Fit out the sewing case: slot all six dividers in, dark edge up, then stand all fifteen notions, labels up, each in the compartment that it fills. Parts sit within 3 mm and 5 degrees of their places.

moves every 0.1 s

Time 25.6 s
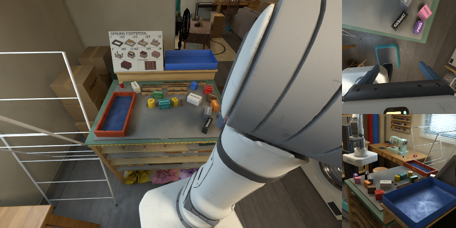C547 R565617346500600499595500530110e524516274

hold
B496500500
B487500500
B476500500
B466500500
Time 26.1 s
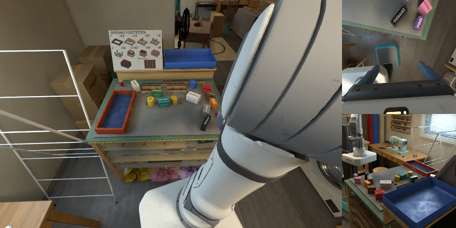C547 R565617346500600499595500530110e524516276

B459500500
B456500500
B458500501
B464500501
B473500501
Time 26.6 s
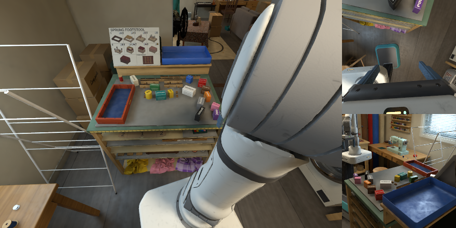C547 R565617346500600500595500530110e524516276

B485500501
B495500505
B499500516
B500500533
R500500499 B500500551
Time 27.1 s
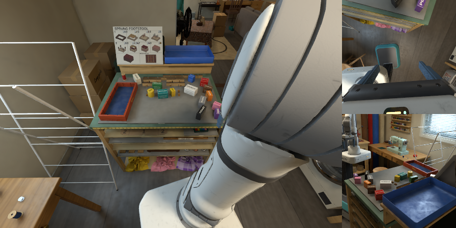C547 R565617346500600499595500530110e524516275

R499500500 B500500568
B501500582
R499500500 B501500594
B501500602
B500499603
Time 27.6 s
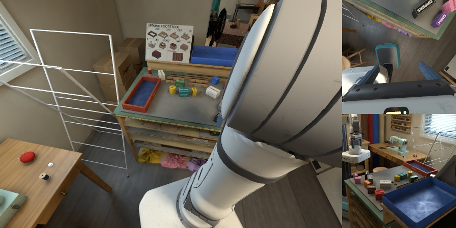C547 R565617346500600499595500530110e525516274

B500500601
B501501594
B501499582
B499498567
R503500499 B500500549
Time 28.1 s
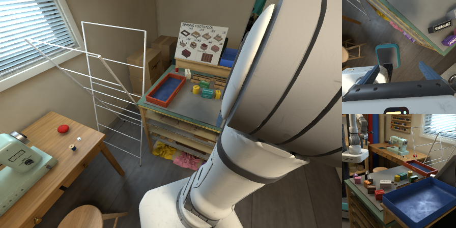C547 R565617346500600499595500530110e524516275

B502500531
B509499517
R502500500 B521499511
R500500502 B532499509
B539500509
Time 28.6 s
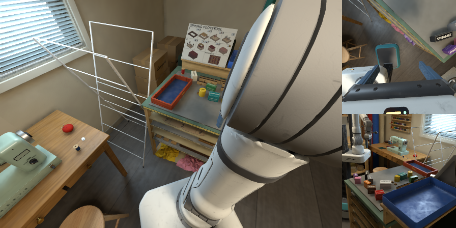C547 R565617346500600499595500530110e525516272

B542500509
B539500508
B532500508
B521500508
B510500506
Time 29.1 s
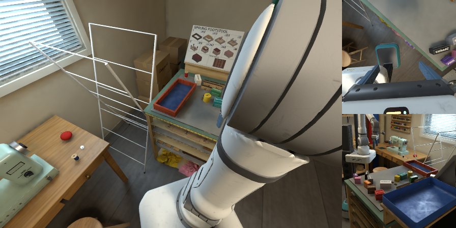C547 R565617346500600499595500530110e525516273

B504501499
B504501486
B507501470
R501501501 B510501452
B513500436
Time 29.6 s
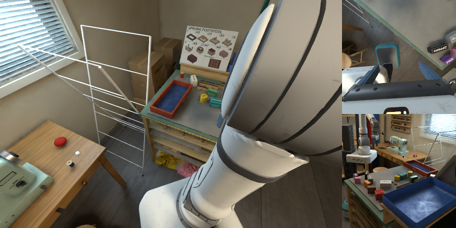C547 R566617346500600499595500530110e524516274

B515500422
B517500411
B519500400
B520499391
R501500500500501500500 B521498385
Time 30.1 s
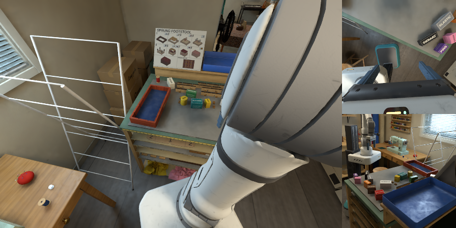C547 R566617346500600500595500530110e524516273

B520499382
B520498381
B522494387
B519497399
B514500409
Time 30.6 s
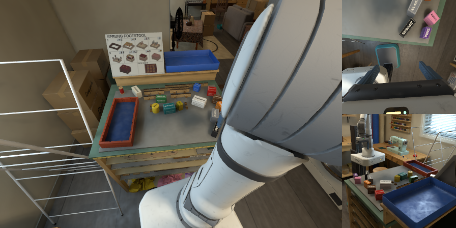C547 R566618345500600499596501529110e524516273

B514496421
B514494435
R502502505 B509497448
B507496459
R499499499500499500500 B504494474
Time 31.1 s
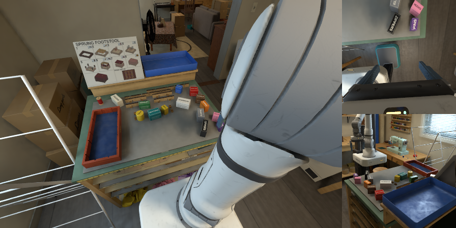C547 R566617346500600500596500529110e525516276

B504495485
R498500499 B511495492
R498499499 B521494497
B524496505
B518497513
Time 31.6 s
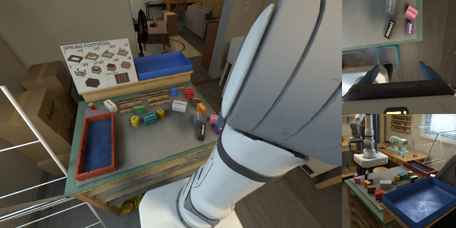C547 R565618346500600499595501530110e525516272

hold
hold
hold
hold
hold
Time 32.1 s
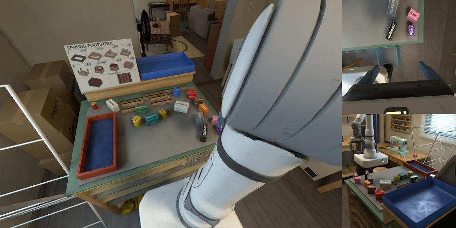C547 R565617346500600499595501530110e525516274

hold
hold
hold
hold
hold
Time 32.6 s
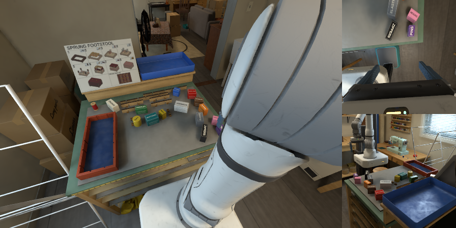C547 R565617346500600499595501530110e524516274

R495500509500497500460 B500500500
R489500520500493499460
R484500532501489498460
R480500540501486498460
R478500544501485498460
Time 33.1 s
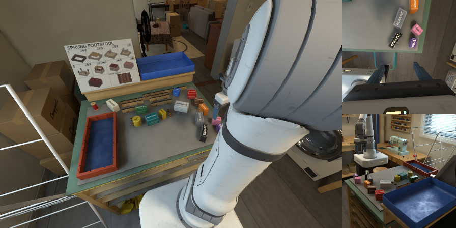C547 R558617361502600500589498546075e527516281

R476500547501484499460
R475500548502483499461
R475500549502483499500
R475500550502483498500
R474500551503483498500
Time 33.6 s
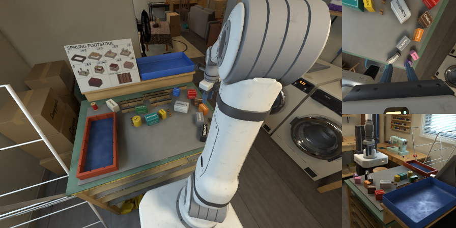C547 R545617386505600503570494571032e529519299

R474499551503483499500
R474499551503482499500
R474500551503482499500
R474500550503483499500
R474499550503483499500
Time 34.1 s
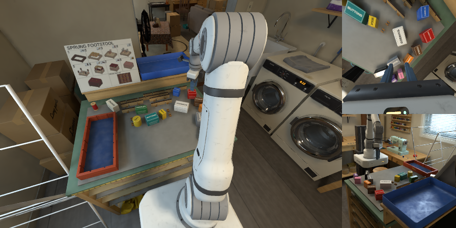C547 R531617413505599509544489589032e527525318

R474500551503483499500
R473500551503483500500
R474500550503482500500
R474499550503482500500
R474500550503483500500
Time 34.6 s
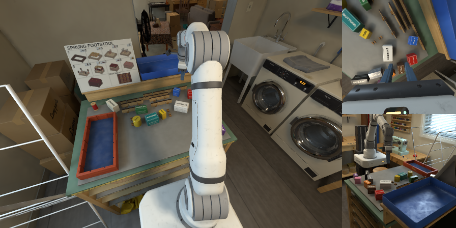C547 R517617440502599515513485598032e522538339

R474502550503483500500
R474505549503483500500
R475510547503484500500
R477516544503485500500
R480523539503487501500
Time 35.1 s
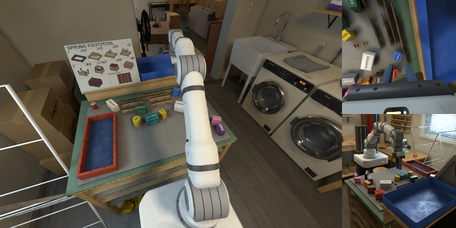C547 R504623465497598519484481597032e516561359

R482529533502489501500
R486534527502491500500
R489537521502493500500
R493538515501495501500
R495539510501497501500
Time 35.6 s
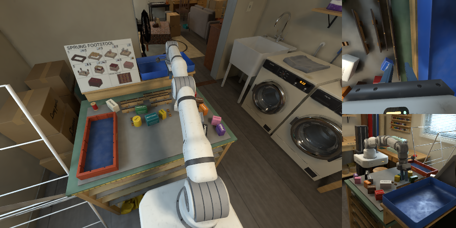C547 R497642476494598520471479594032e513588372

R497540506501498500500
R498536503
R500527501
R501518500
R500508500
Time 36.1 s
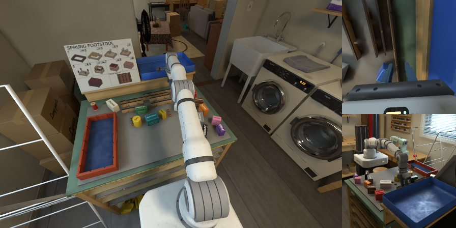C547 R497657477494598520470479593032e513594373

R500502500
hold
hold
hold
hold
R500507499
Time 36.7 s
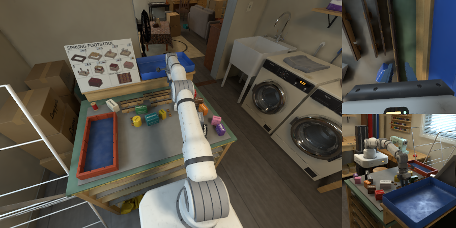C547 R497657478494598521470478593032e513594373

R499514498500500499500
R499521498499500497500
R499525498499500497500
R499525498
R500521499
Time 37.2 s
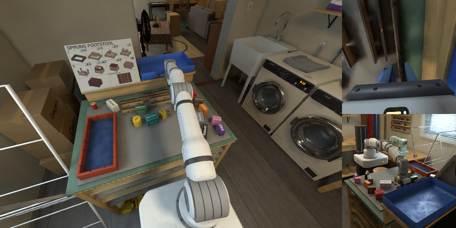C547 R496669477497598519470481593032e512597374

R500514500
R500510500
hold
hold
hold
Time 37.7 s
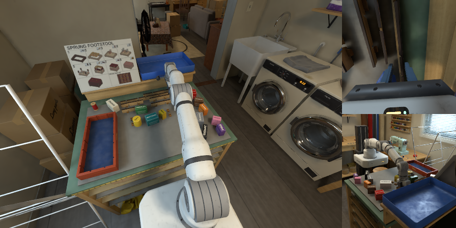C547 R496673477497598520470480593032e512599374

R500500500500500500468
hold
hold
hold
hold
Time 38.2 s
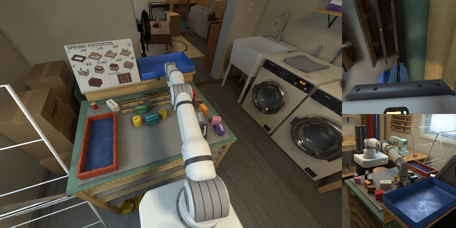C547 R496673477497598520470480593005e512599374

hold
hold
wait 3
R500490500
R500479500
R500468499
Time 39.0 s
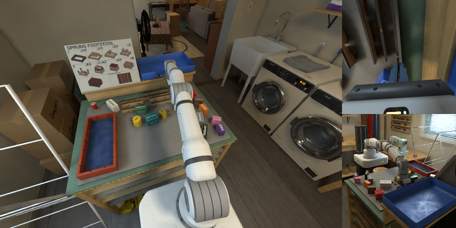C547 R496667477497598520470480593004e512598374

R499464498
R495463493500502500500
R488466485499505499500
R480474474498509499500
R474484466498512500500
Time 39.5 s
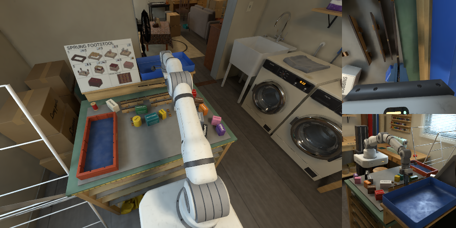C547 R490651469499598518479482596004e509581369

R469492460498514500500
R467496457498515500500
R466499457498515500500
R466500457498515500500
R467500457497516500500
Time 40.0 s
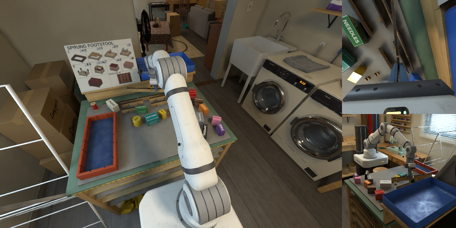C547 R472650446504599515506484599004e500561356

R466500457497516501500
R466500457498515501500
R466499456498515501500
R466499456498515501500
R466500457497515501500
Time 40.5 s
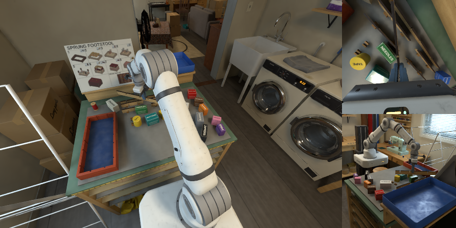C547 R454650423507599510533488593004e491551345

R465500457497516501500
R465500457498516501500
R465499456498515501500
R466500457498515501500
R466500457498516502500
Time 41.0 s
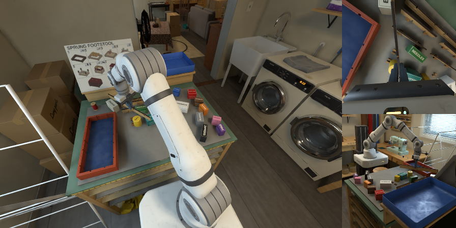C547 R436650401508600505559491580004e482547334

R466500457498516502500
R465499457498515502500
R465499457498515502500
R465500457498515502500
R465500456498515502500
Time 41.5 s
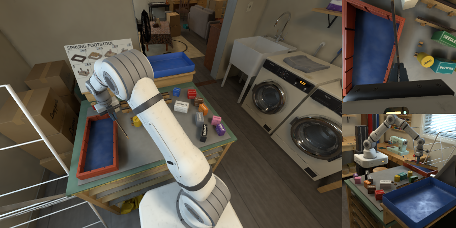C547 R419650380506600501578495563004e475544324

R465500457499515502500
R465500457499516502500
R466500458498515502500
R467502460498514502500
R470507464499513502500
